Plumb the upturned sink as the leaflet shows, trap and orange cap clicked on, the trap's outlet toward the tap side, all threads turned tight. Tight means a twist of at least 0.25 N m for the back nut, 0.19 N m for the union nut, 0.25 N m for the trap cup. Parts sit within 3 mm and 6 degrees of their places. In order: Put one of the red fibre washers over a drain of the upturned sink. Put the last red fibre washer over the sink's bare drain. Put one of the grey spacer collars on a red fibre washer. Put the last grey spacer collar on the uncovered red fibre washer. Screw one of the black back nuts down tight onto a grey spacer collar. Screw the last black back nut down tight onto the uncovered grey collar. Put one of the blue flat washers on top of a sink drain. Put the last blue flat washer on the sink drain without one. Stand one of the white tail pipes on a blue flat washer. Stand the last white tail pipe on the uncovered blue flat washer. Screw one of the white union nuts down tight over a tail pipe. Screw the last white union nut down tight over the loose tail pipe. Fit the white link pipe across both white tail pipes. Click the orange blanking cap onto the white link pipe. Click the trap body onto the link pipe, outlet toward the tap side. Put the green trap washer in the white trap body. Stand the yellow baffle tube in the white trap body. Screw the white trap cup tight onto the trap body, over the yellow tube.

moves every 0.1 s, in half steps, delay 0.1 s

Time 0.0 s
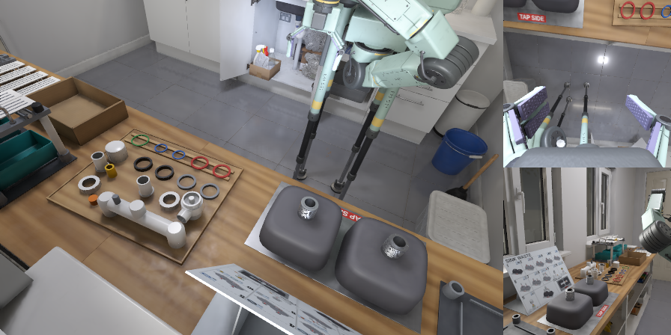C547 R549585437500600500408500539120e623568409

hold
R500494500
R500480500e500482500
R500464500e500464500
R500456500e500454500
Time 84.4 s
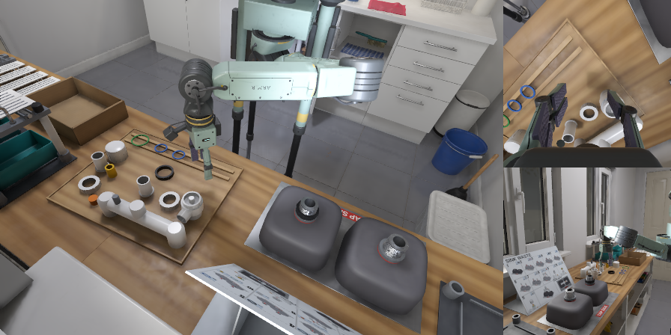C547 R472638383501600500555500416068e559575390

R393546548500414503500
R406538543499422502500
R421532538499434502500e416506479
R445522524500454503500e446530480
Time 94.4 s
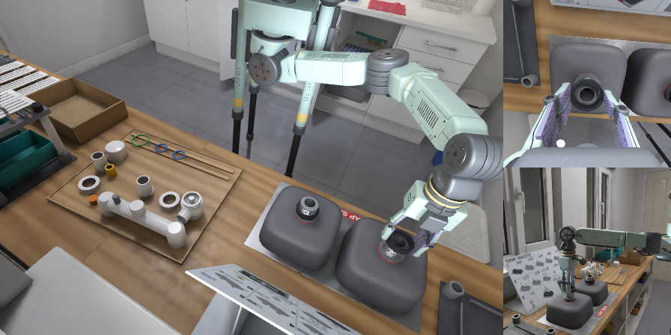C547 R591629325500600500409500541053e592578415

R500522500
R500520500
R500516500
hold
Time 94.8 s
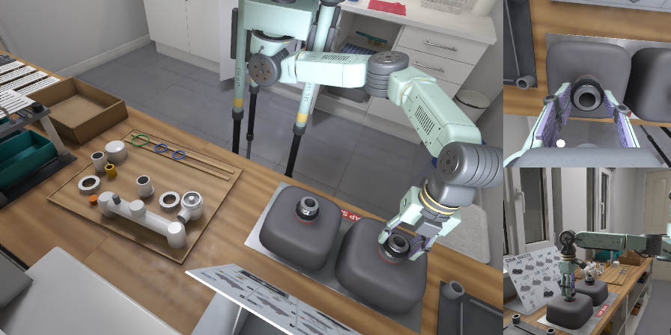C547 R591634325500600500409500541053e593581415

hold
hold
R500502500499548502500
R500502500499598502500
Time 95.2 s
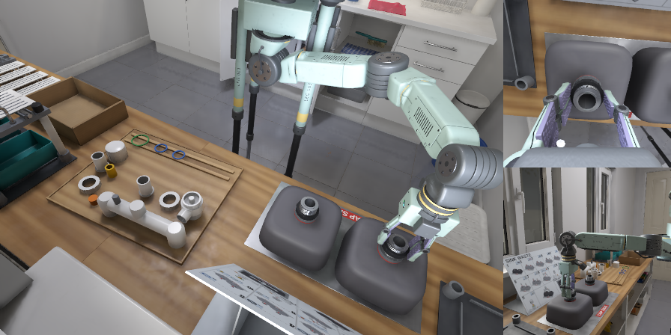C547 R591634325500600500409500541053e593581415

R500502500500616500500
R500502500500618500500
R500502500500618500500
R500502500500616500500
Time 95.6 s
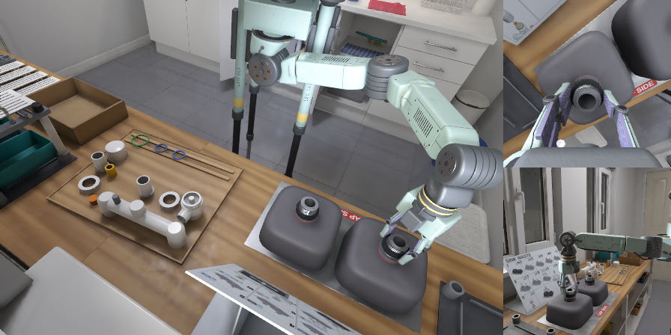C547 R591634325500600500464500593053e594583415

R500502500500618500500
R500502500500620500500
R500502500500618500500
R501502498500618500500
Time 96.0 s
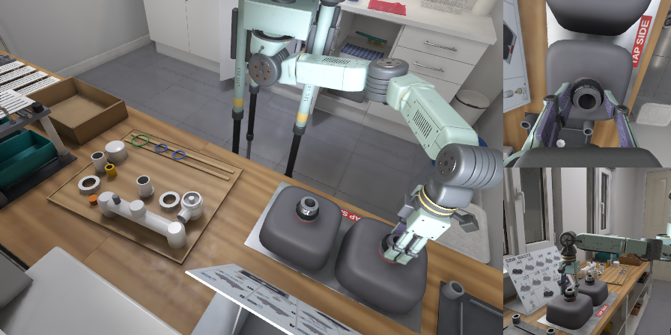C547 R591634325500600500548500588053e594584415

R501502498500620500500
R501502498500620500500
R501500498500618500500
R501500498500618500500
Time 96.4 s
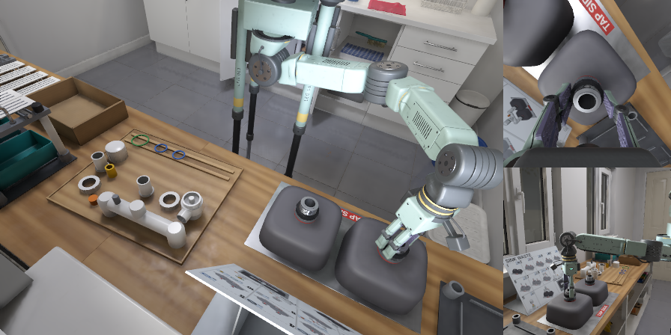C547 R591635325500600500600500510053e594586415

R500500497500618500500
R500500497500620500500
R500500497500618500500
R500500497500616500500
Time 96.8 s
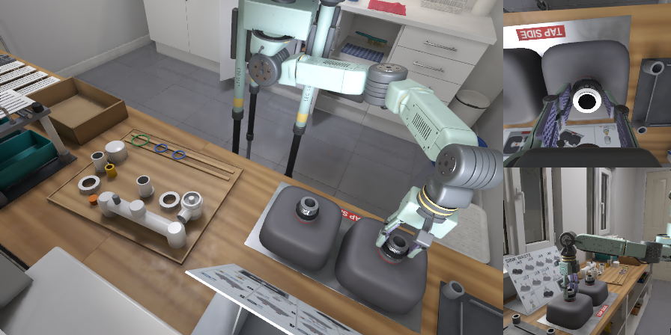C547 R591635325500600500578500437053e595587414

R500500497500618500500
R498500499500620500500
R498500499500618500500
R498500499500620500500
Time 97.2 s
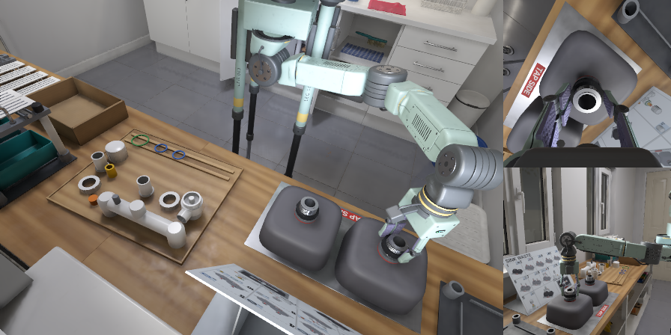C547 R591635325500600500493500400053e595589414

R498500499500620500500
R498500499500620500500
R498500499500620500500
R498500499500610500500
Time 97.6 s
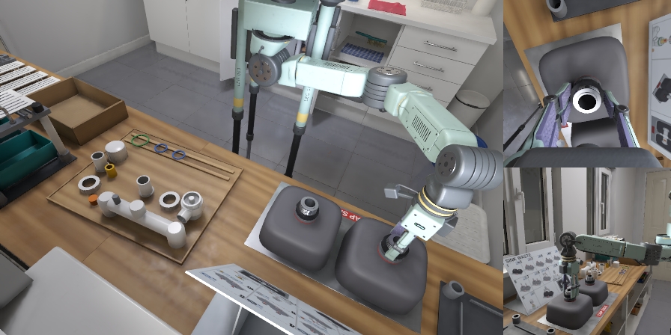C547 R591635325500600500425500433053e595589414

R498500499500572500500
R498500499500526500500
hold
hold
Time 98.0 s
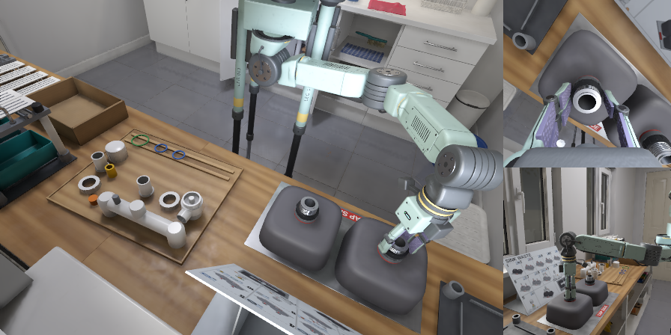C547 R591635325500600500402500480053e595590414

R498500499500500500511
hold
hold
hold
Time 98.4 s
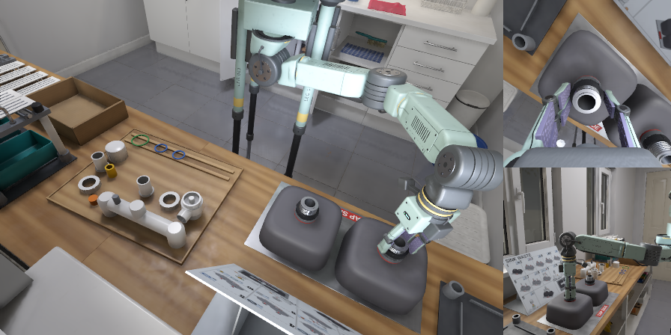C547 R591635325500600500402500481058e595590414

R502500501500492500500
R502500501500454500500
R502500501500414500500
R500500500500394500500
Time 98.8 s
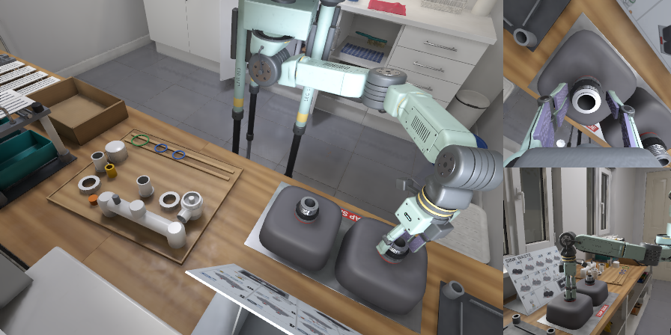C547 R591635325500600500405500467064e595590414

R500500500500390500500
R500500500500390500500
R500500500500390500500e500500500
R500500500500388500500
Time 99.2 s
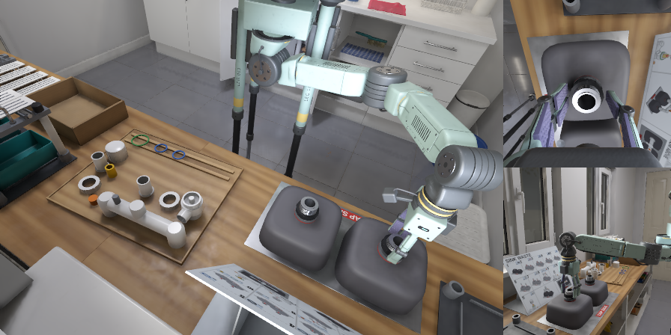C547 R591635325500600500465500406064e594589414

R500500500500388500500
R500498500500390500500
R500498500498390499500
R500500500498390499500
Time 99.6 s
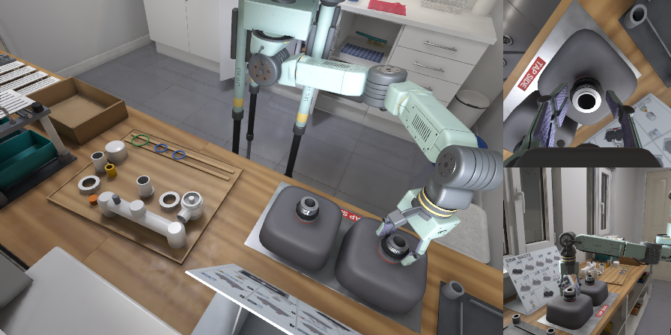C547 R591635325500600500545500411064e594588414

R500502500500390500500
R500500500499390502500
R500500500499390502500
R502500501500390500500
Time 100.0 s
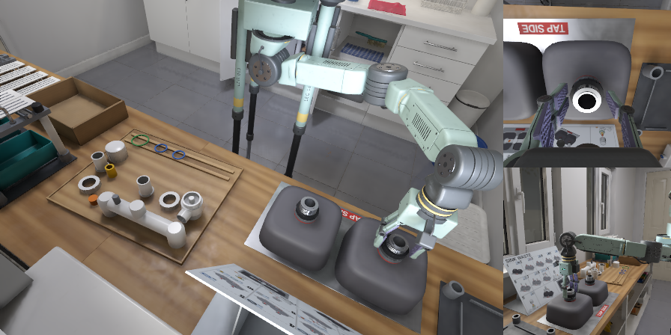C547 R591635325500600500592500462064e595587415

R500500500500390500500
R500500500500388500500e500500500
R500500500500390500500
R500500500502390501500
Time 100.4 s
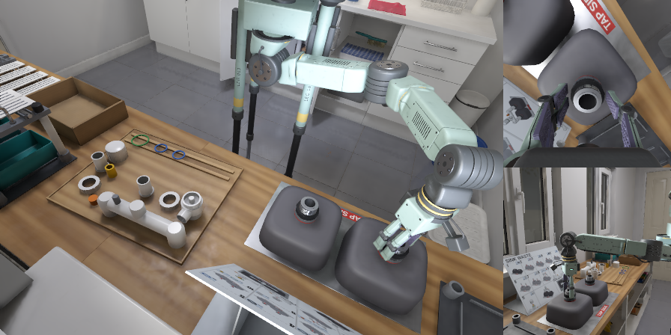C547 R591635325500600500587500549064e594586415

R500498500500388500500
R500498500500388500500
R500500500500396500480
R500502500500434500500
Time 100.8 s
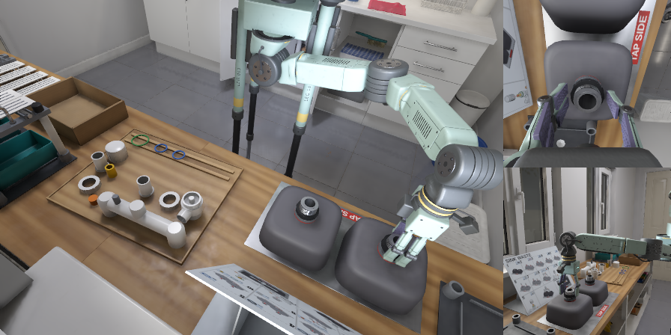C547 R591635325500600500534500594064e594584415

R500500500500476500500
R500500500
hold
hold
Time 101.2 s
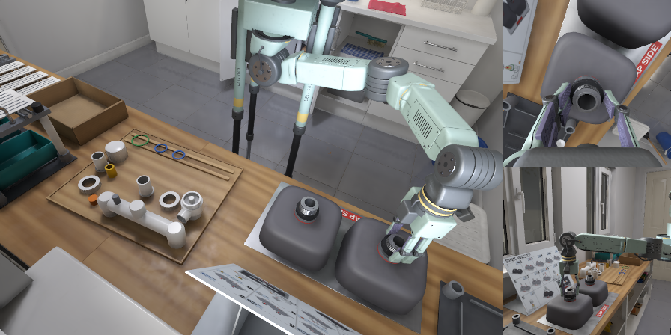C547 R591635325500600500505500600054e594584415

hold
hold
R500500497499508502500
R500500497499546502500
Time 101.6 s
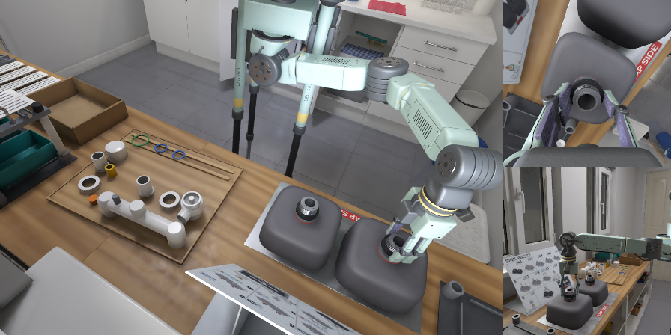C547 R591635325500600500505500600053e594584415

R498500499498586499500
R498500499498608499500
R500500497500614500500
R500500497500614500500
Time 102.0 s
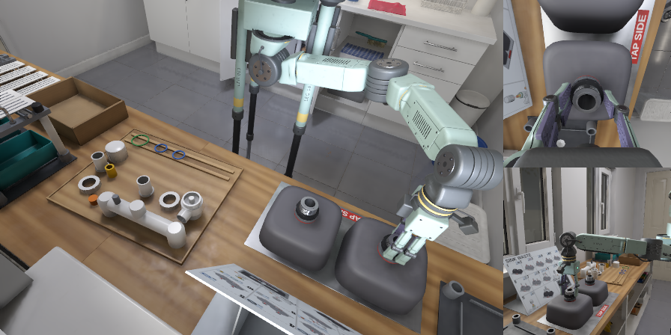C547 R591635325500600500553500585053e594585415

R498500499499610502500
R498500499500610500500
R498500499500610500500
R498500499500610500500
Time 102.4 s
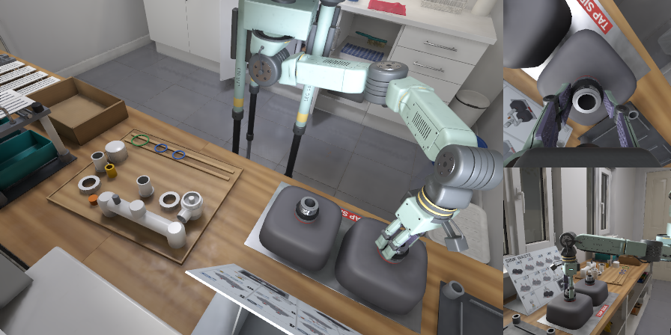C547 R591635325500600500600500508053e595586415

R498500499500610500500
R498500499500610500500
R498500499500612500500
R498500499500612500500
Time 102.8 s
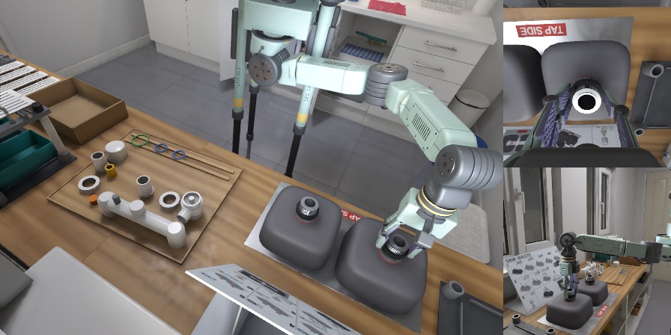C547 R591635325500600500574500433053e595588415

R498500499500610500500
R500500500500610500500
R500500500500612500500
R500500500500610500500
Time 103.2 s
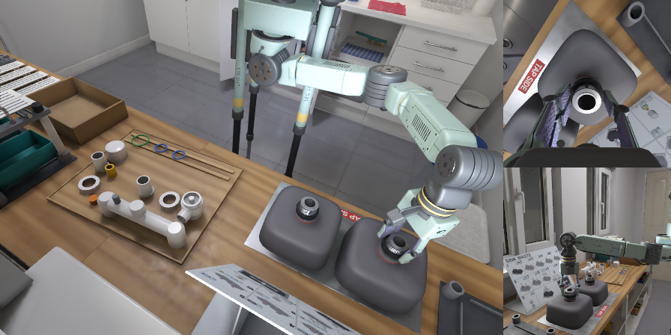C547 R591635325500600500512500401053e595589414

R500500500500612500500
R500500500500610500500
R500500500500612500500
R500500500500610500500
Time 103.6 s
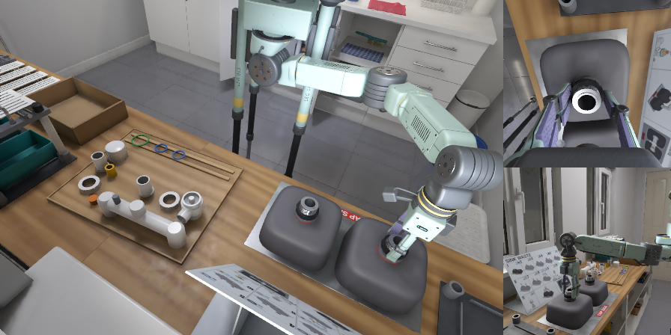C547 R591635325500600500436500423053e595589414

R500500500500604500500
R500500500500566500500
R500500500498526499500
hold
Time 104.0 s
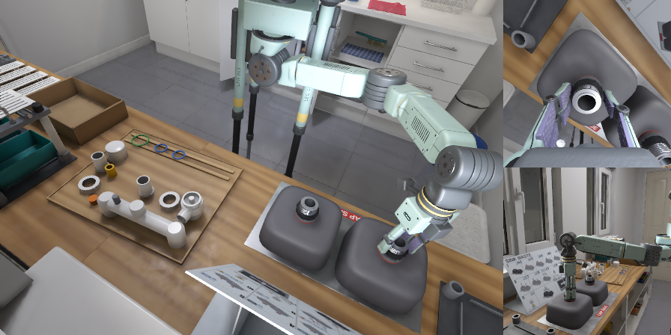C547 R591635325500600500402500481053e595590414

R501500498500500500500
hold
hold
R500500500500498500510
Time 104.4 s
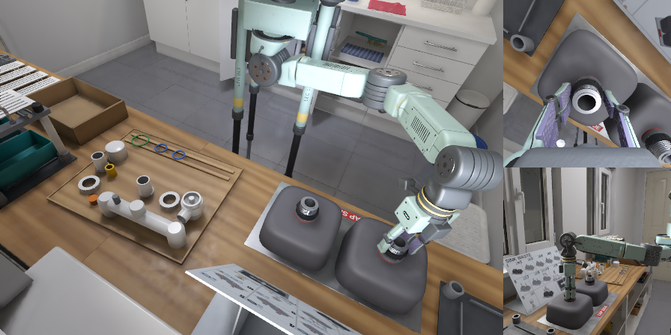C547 R591635325500600500401500483053e595590414

hold
hold
hold
R500500500500494500500
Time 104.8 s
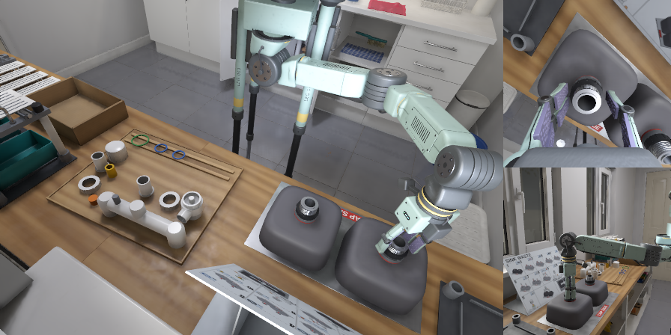C547 R591635325500600500402500482064e595590414

R500500500500456500500
R500500500500414500500
R500500500500394500500
R501500498500388500500
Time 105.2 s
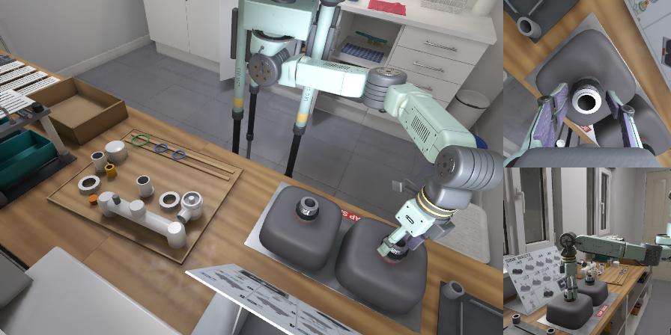C547 R591635325500600500412500453063e595590414

R500500500500388500500e500504497
R500500500500388500500
R500500500500388500500
R500500500500390500500
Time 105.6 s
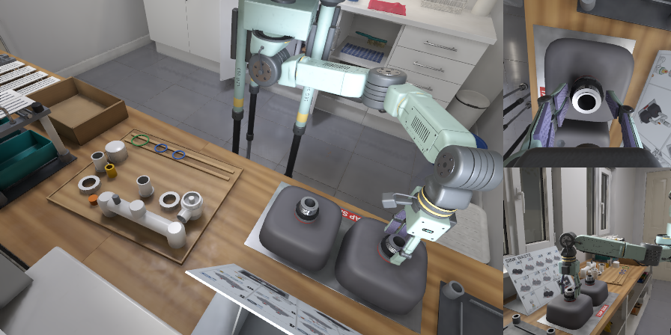C547 R591635325500600500475500403063e595590414

R500500500500390500500
R500500500500390500500
R500500500500390500500
R500500500500390500500
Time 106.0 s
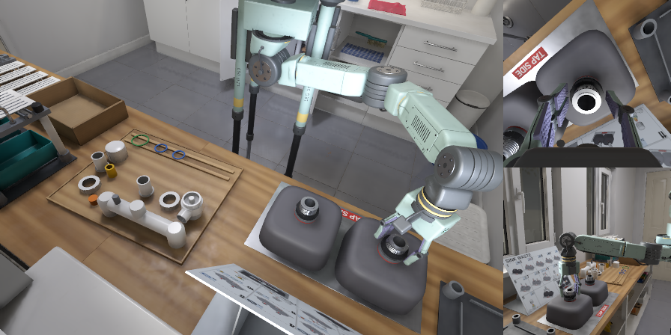C547 R591635325500600500553500415063e595589414

R500500500500390500500
R500500500500390500500
R500500500500390500500
R500500500500388500500
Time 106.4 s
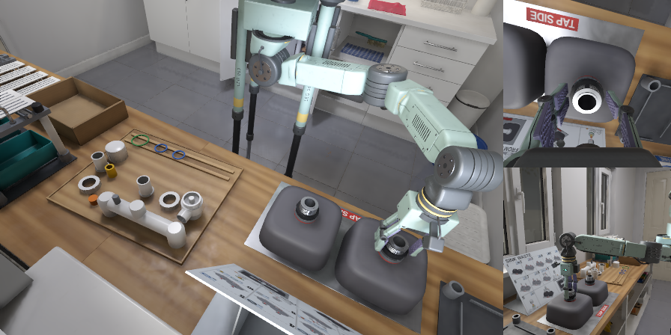C547 R591635325500600500600500490063e594587414

R500500500500388500500
R500500500500388500500
R500498500500390500500
R500498500500388500500
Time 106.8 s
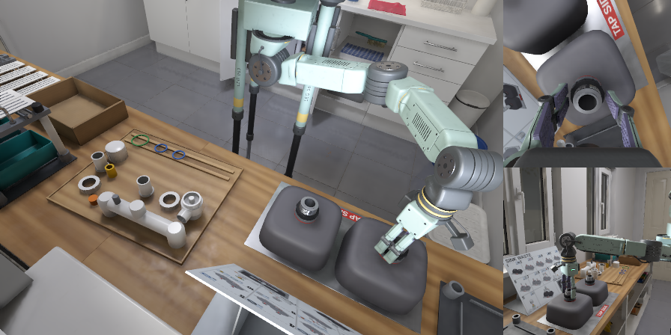C547 R591635325500600500575500567063e594585415

R500500500500392500500
R500502500500398500480
R499500502500434500500
hold
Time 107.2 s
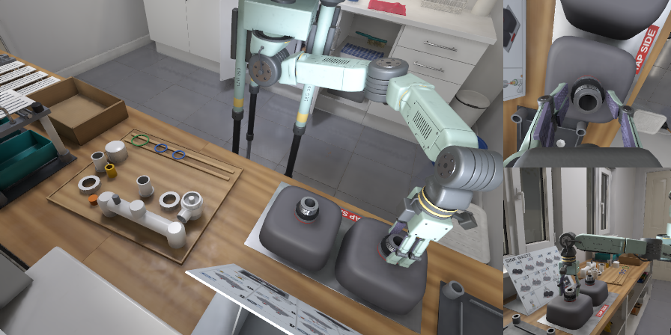C547 R591635325500600500509500600060e594584415

hold
R501500498
hold
hold
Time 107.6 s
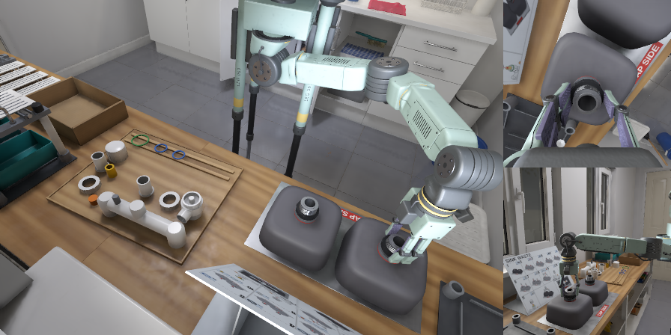C547 R591635325500600500505500600054e594584415

hold
R501500498500508500500
R501500498500544500500
R501500498498586499500
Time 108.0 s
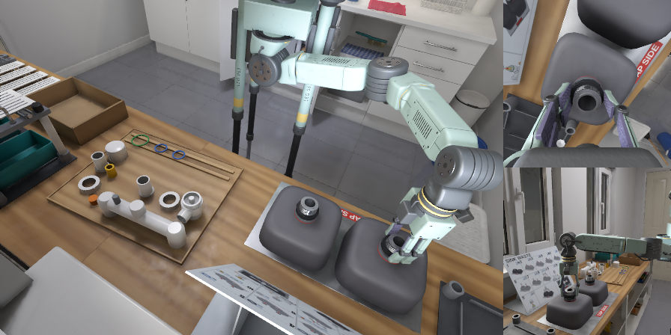C547 R591635325500600500511500599053e594584415

R501500498498606499500
R501500498500612500500
R501500498500612500500
R501500498500614500500
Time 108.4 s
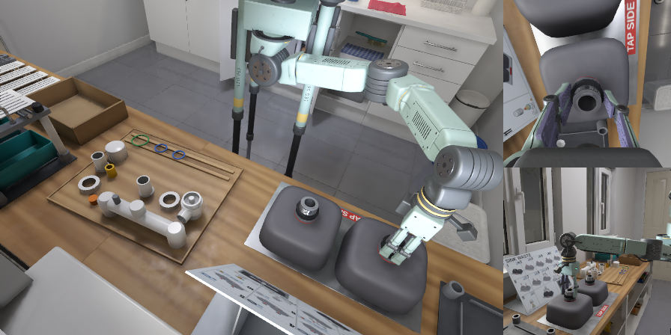C547 R591635325500600500569500572053e594585415

R501500498500610500500
R500500497500612500500
R500500497500612500500
R500500497499614502500
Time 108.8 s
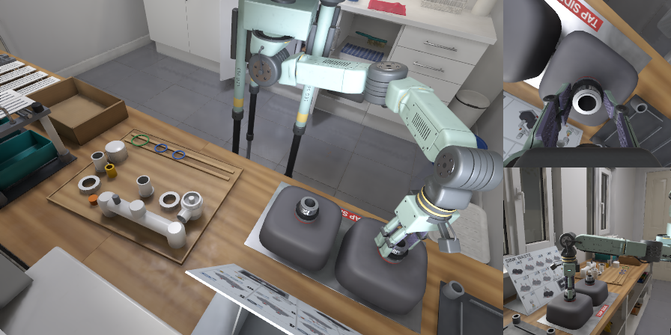C547 R591636325500600500599500489053e594587415

R500500497499612502500
R500500497500614500500
R500500497500612500500
R498500499499610502500
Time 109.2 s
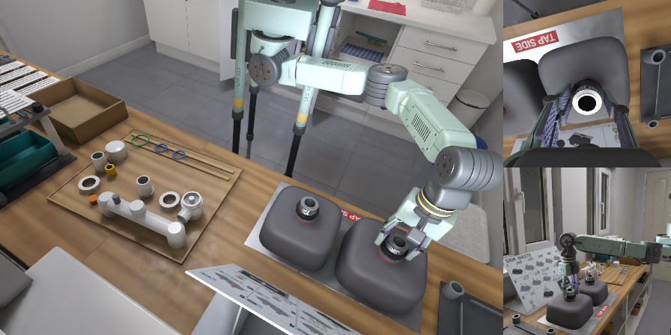C547 R591636325500600500559500420053e595588414

R498500499499612502500
R498500499500612500500
R498500499500610500500
R498500499500610500500
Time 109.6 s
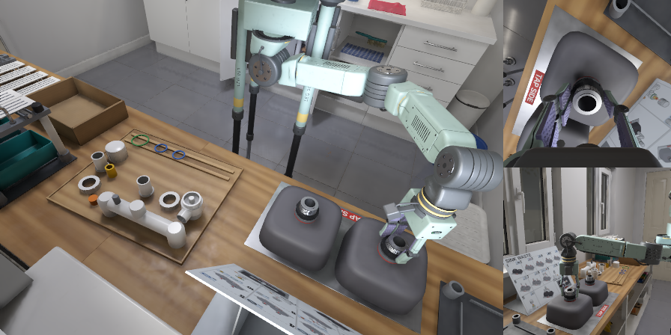C547 R591636325500600500491500400053e595589414

R498500499500610500500
R498500499500610500500
R498500499500610500500
R498500499500604500500
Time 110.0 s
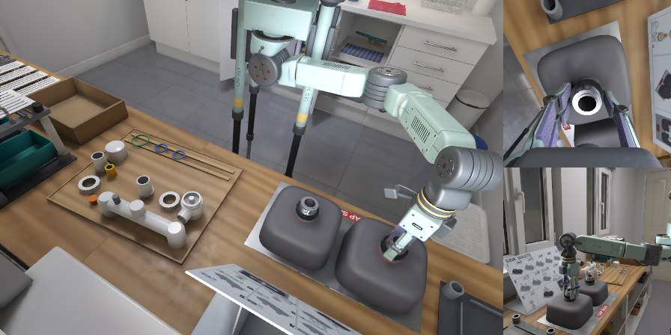C547 R591636325500600500422500437053e595590414

R498500499500566500500
R500500500500524500500
hold
hold
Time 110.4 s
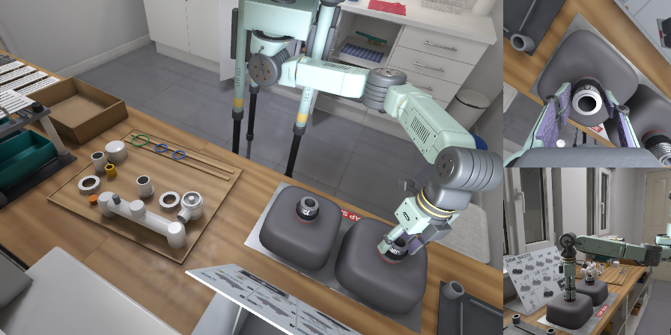C547 R591636325500600500402500482053e595590414

R500500500500500500511
hold
hold
hold
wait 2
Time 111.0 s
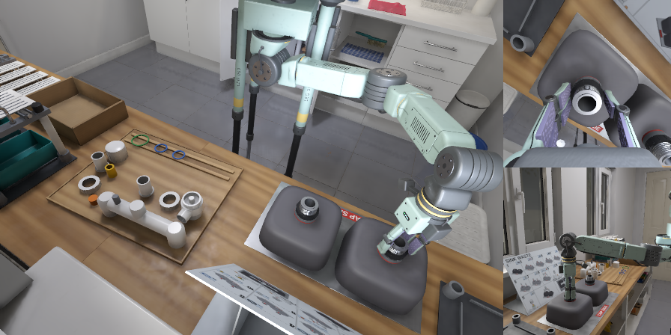C547 R591636325500600500402500483056e595590414

R500500500500492500500
R500500500500454500500
R500500500500412500500
R500500500500392500500e500504497
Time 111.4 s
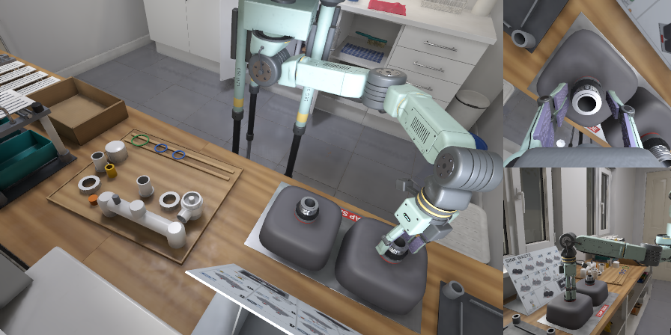C547 R591636325500600500405500469064e595590414

R500500500500390500500
R500502500500388500500
R500500500500388500500
R500500500500388500500
